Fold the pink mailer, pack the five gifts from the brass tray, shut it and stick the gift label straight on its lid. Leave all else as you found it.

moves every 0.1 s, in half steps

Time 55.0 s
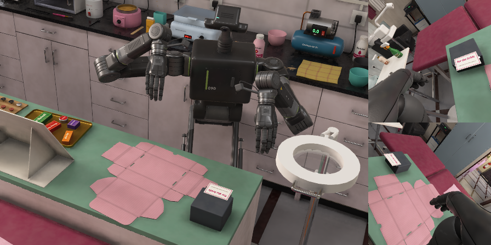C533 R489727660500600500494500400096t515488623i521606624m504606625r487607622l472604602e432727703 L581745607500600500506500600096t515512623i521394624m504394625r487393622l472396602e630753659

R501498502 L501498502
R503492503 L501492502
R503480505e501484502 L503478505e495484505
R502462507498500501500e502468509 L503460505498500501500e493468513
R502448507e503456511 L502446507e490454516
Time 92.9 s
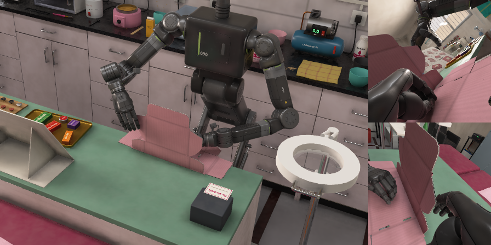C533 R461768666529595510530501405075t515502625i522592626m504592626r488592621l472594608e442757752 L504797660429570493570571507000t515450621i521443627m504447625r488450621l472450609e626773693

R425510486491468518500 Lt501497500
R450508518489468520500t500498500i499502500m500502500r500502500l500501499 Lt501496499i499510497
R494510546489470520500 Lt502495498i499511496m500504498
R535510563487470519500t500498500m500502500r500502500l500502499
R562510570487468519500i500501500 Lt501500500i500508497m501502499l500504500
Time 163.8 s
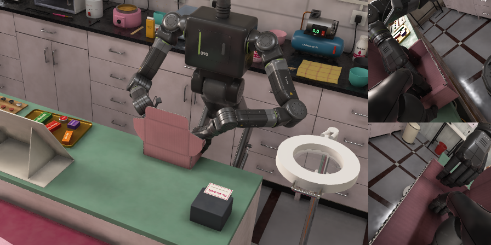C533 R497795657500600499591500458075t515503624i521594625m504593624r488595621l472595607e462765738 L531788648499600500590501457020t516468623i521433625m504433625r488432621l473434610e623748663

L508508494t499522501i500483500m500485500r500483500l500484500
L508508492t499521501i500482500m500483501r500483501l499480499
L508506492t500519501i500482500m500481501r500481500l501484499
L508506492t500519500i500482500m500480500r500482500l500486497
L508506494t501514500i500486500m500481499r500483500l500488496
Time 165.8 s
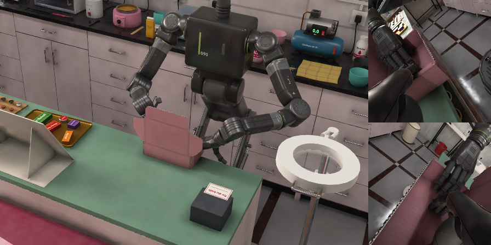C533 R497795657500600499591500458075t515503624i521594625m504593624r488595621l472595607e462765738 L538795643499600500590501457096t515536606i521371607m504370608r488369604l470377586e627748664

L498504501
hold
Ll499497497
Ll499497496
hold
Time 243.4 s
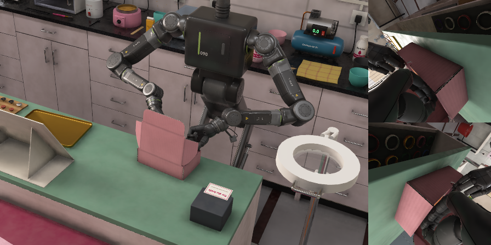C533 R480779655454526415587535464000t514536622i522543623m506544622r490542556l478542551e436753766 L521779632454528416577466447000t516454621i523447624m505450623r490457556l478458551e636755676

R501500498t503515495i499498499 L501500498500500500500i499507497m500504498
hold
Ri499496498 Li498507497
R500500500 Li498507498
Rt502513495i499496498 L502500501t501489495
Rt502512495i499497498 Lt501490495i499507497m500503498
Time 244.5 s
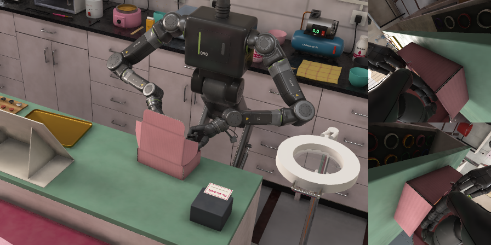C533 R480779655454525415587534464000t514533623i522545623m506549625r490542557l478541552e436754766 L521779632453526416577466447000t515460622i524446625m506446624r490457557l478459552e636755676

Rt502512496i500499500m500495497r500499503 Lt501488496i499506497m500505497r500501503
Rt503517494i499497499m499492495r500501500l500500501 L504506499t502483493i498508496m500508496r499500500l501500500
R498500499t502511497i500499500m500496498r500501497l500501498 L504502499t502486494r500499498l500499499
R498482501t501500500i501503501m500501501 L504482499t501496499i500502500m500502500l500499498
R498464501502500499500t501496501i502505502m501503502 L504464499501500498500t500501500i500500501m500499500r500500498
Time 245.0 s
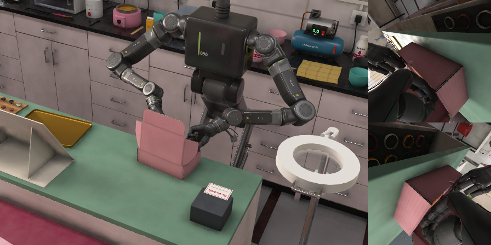C533 R480777655454526415587534464000t514537622i523547624m506547624r490542556l478542551e436753766 L522777632454527416577465447000t516455622i524447625m506448624r490457557l478458552e637755676

R497456503510500494500i501506501m501505501r500499502l501499501 L507456496507500496500t500503501i500499501m500498501r500501501l501501501
R494464507518502488500t500498501i501509501m501509501r500499504l500499503 L512466493519500491500t499508502i500495501m500495501r500502504l501503503
R492472508523504485500t500498501i501512501m500512501r500498508l501498507 L515470490524500488500t499511502i501492500m500492501r500502508l500501504
R492474508523504483500t500499501i500510501 L515474491526500488500t499509502i501494500m500494501r500501505l500501503
R490474508523504483500t500496501i500509501m500509501 L515474491526500488500t500509501i500493500m500492501l500500502
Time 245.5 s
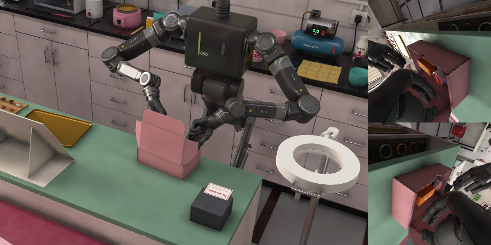C533 R478770657456544422589530467012t515533624i524560626m506559625r490540564l479539558e430744762 L525770630457545422575469441011t514466624i524440625m506440625r490460563l478461556e637745668

R492474508525504484500t500497501i499504500m500505500r500500502l500500502 L515474491526500488500t500504500i500497500m500496500r500500502l500500502
R492474508525502484500t500494500i500506499m500506500r500500502 L515472490526500488500t501506500i499494500m500494500
R491474510523502483500t500498500i500502499m500502500 L517474490526500488500t501502500i500498500m500498500r500500502l500500502
R489474510523504485500t500494500i500506500m500506500 L515474491526500488500t500507500i500494500m500494500
R490474508523504485500t500497500i500503500m500503500 L515474491524500488500t500503500i500497500m500497500l501500502
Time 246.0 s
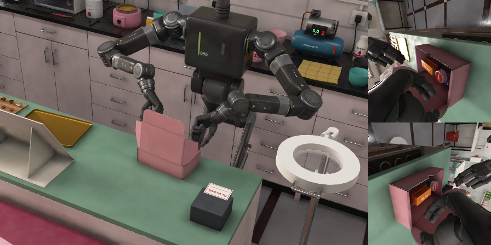C533 R476765659462565434592524470026t515526624i524567625m506567625r490540566l479539559e427735758 L529765628462565434572475435026t515474624i524433625m506433625r490460566l478461558e636736662

R488474505523502485500t500493500i500507500m500507500 L511474489524502488500t500507500i500493500m500493500
R484478498522500487500 L510478480520504487500
R474482481518494494500 L497482464514506487500
R468488465514490502500 L486488453506510487500
R470492457509490506500 L475492454501510490500
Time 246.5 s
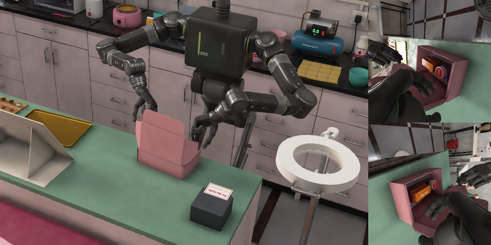C533 R470761655468577444595524478037t514521624i524573625m506573625r490540566l479539559e426729752 L528761620467577445565476428037t515479624i524427625m506427625r490460566l479461559e629732656

R482494458 L472494466
R502494468501504496500 L470494488502496501500
R523492477499514489500 L467492508507486506500
R533492484496522482500 L470492521513478512500
R536494489495526480500 L472494528517474515500
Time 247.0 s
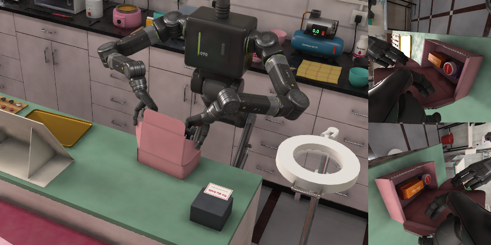C533 R473760648469579447594516469038t514520624i524573625m506573625r490540566l479539559e429730745 L521760620469579447572483433037t515479624i524427625m506427625r490460566l479461559e621732654

R539496494495526480500t501500500 L475496531515474514500
R539494494494522482500 L475496531513478512500
R537496493498518485500 L476496529512482509500
R533496492499514487500t500502500i500498500m500497500 L477496525509486506500t500499500i500503500m500503500
R519496497500508494500t500505499i500499500m500499499 L488496515505492503500t500494500i500502500
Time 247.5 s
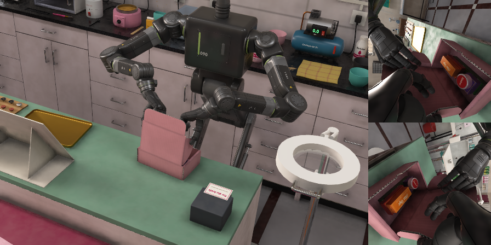C533 R481760646471582451588503453041t515516625i524572625m506572625r490540566l479539559e432735742 L515760626471582450583496445039t515483624i524428625m506428625r490460566l479461559e619736655

R506498502t500511499i499498500m500497499r500500498l500500499 L499498504t501488498i499504499m500504498r500500497l500500497
R497498503t501517497i499496499m500496498r500500497l501500497 L506498500t501482497i499506499m500505498
R497498505t501514498m500496499r500500497 L506498500t501487498i499504499m500503499r500500497l501500497
R497496505t501514497i500496499m500496499r500500497l501501497 L506496500t501488497i500503499m500503499r500500497l501499498
R497496505t500507498i500499500m500499500r500500497l501500498 L504496499t500496499i500499500m500500501r500500497l501499498
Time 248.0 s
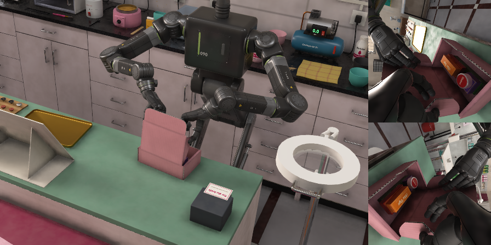C533 R481760646471582451588503453024t516528623i523568624m506566623r490540562l479540556e432735743 L516760625471582451584497446021t516470623i523434624m506434623r490460562l479460556e620736655

R495496505t500509498i500498500m500499500r500500497l500500498 L504496499t500493498i500501500m500501500r500500497l500500498
Rt500503499i500501500m500501500r500500497l500500498 L504498499t500498499i500499500m500499500r500500497l500500498
R497498505t500506499i500499500m500499500r500500497l500500498 L506498500t500494499i500501500m500501499l500500498
R495498505t499502500i500501501m500501501r500501497l500501498 L506496500t500499500i500499500m500499500r500499497l500499498
R495498505t500505499i500499500m500499500l500501498 L506496500t500495499i500501500m500501500l500499498
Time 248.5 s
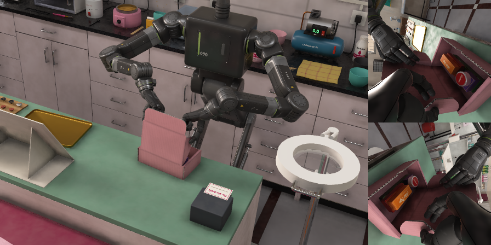C533 R479760647471582451588503453022t516530623i523568625m506567624r490540558l479540553e431735744 L517759625471582451584497445020t516469623i523434624m506434623r490459558l479459552e621736655

R495496505t500501499i500501500m500501500r500501498l500501498 L504496499t500499499i500499500m500499500
R497496505t500505498i500499499m500499499r500501498 L505498497t500495499i500501500m500501500r499499499l500499499
R497498505t500506498m500499499l500501499 L504498499t500494499i500502500m500501500
Rt500510498i500494499m500494499r499502499 L504498501t500490498i500506499m500506499r499498499
Lt501490497i500506499m500506499
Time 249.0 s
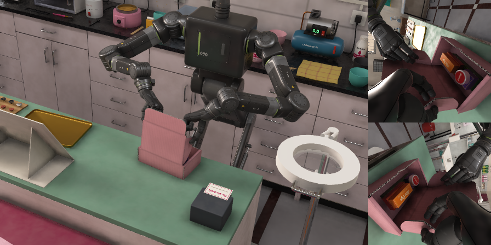C533 R478760648471582451588503453014t516534622i523564623m506563623r490542556l478542551e431734745 L518759624471582451584497445013t516465622i523438624m506437623r490458556l478458551e622735655

Rt500508498 Lt501491497i500506499m500506499
Rt500508498i500496500m500496500 Lt500492498m500504500
Lt500493498i500503500m500503500
Rt500507498i500497500m500497500 Lt500493498i499503500m500503500
Rt500508498i500497500m500497500 Lt500493498m500503500
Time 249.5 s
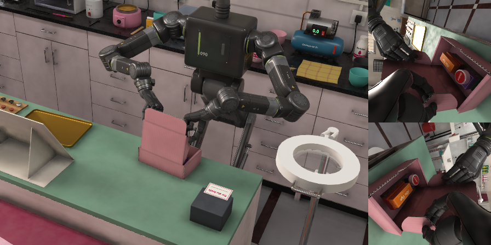C533 R478760648471582451588503453004t516539621i523559623m506558623r490543556l478542551e431734745 L518760624471582451584497445002t516460621i523443623m506443623r490457556l478458551e622735656

Rm500497500 Lt500493498i500503500
Rt500508498i499497500m500497500 Lt500492498m500503500
Rt500508498i499497500m500497500 Li500504499
Rt501511496i499494499m500496499 Lt501488496i499506498m500504499
Rt502521490i499490496m499492496 Lt502478490i498511496m499508496
Rt502522489i499489495m499491495 Lt503476488i498512495m499508495
Rt503524488i498488495m499490495 Lt503475488i498513495m499509495
R502496501i498488495
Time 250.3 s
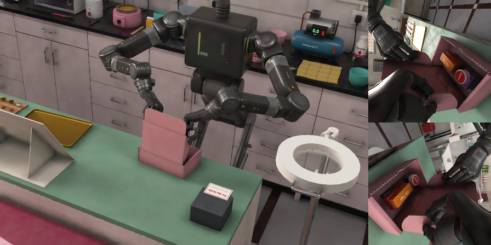C533 R478760648471582451588503453000t517542621i523556624m505553622r490543556l478542551e431734745 L518759624471582451584497445000t517458622i523445624m505447622r490457556l478458551e622735656

Rt502525488 Li498514495m500509496
Ri498487495 Li497514494
Lt502475487
L499498502
hold
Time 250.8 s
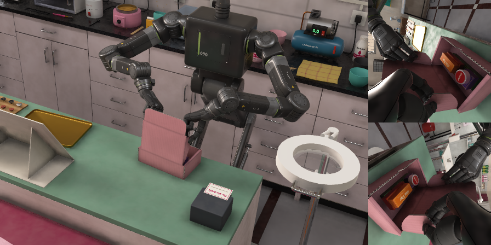C533 R478760648471582451588503453000t517542622i523556624m505553623r490543556l478542551e431734745 L518759624471582451584497445000t516458622i522445624m506448623r490457556l478458551e622735656

R501498502498500501500 L501498502498500501500
R506506510488498507500 L505506512486500507500
R512516518475498516500 L511516522474498514500
R515524523468496520500 L516524527466498518500
R513530522465496522500 L516530525464500519500
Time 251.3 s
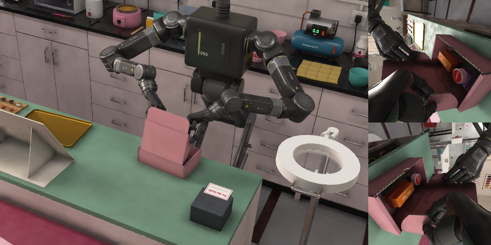C533 R480762650464569437589504454000t517542622i523556624m505553623r490543556l478542551e430738750 L520762627464569437585495447000t516458622i522445624m506448623r490457556l478458551e629739660

R510534517465496522500 L513534522462500517500
R509538515465496524500 L509536521462500517500
R507538512463496523500 L507538519462498519500
R505540512465496522500 L506538516462498519500
R504540509465496522500 L507538514462498517500
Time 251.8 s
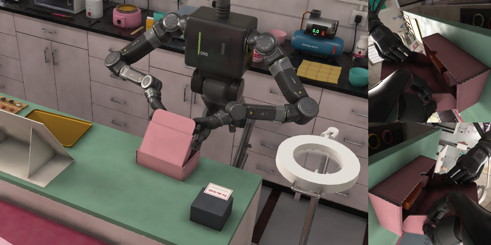C533 R481770653456539419589507455000t516542622i523556624m505553623r490543556l478542551e434751763 L522770631457538419586492450000t516459622i522445624m506448623r490457556l478458551e638750672

R502542507465496522500 L503538513463498515500
R501544504465496522500 L502540509463498515500
R501542502468496520500 L500540506465498516500
R501532502477498515500t501525487i498486494m501491496 L501528504475498510500
L499514504
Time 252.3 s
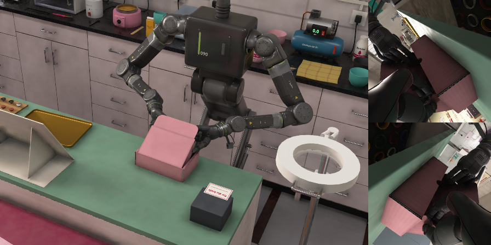C533 R482777653455511411589509456000t516542622i523556624m506552623r490543556l478542551e446765775 L523777632455511411588489454000t517459622i522445624m506448623r490457556l478458551e638764689

R500506500 Lt502474487m500507497
hold
L498500499
R499498498507500498500 L499494498505500497500
R497486495517500492500 L495482495515500491500
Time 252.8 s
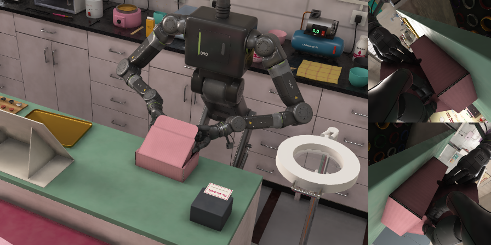C533 R482776653455513412589509456000t517542622i523556624m507552623r490543556l478542551e446765775 L523776632455513411588488454000t517459622i522445624m506448623r490457556l478458551e638765689

R496476491524500488500 L494472492524500488500
R494474490528500487500 L494470490528500487500
R494474490531500485500 L494472490529500485500
R493474488531500485500 L493472488529500485500
R494478490524500488500t500515494i499492497m499496498 L494476490524500488500t501485494i499508497m499504498
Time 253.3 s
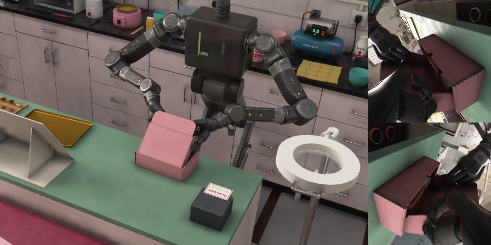C533 R480770651458538417590508458000t517542622i523556624m507552623r490543556l478542551e434751764 L522770630458537417587489451000t517459622i522445624m506448623r490457556l478458551e638753674

R495490497514500493500t500501500i500499500m500499500 L497486495514500493500t500499500i500501500m500501500
Rt500499500i500501500m500501500 Lt500501500i500499500m500499500
Rt500499500i500502500m500502500 L500498500t500501500i500498500m500498500
Rt500499499i500503500m500502500 L502498499t500501499i500497500m500497500
Ri500502500 Li500498500
